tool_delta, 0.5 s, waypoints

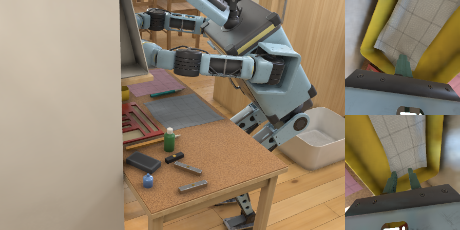R -334 746 1673, -33 94 -10, -85 -34 -41, 30. L -253 766 1494, -38 92 -6, 63 31 71, 0. Base. Camera 796, 2 50 87, 100 -4 0

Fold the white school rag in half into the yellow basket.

R504491515500500500500 L490523492491498497501 B500500500
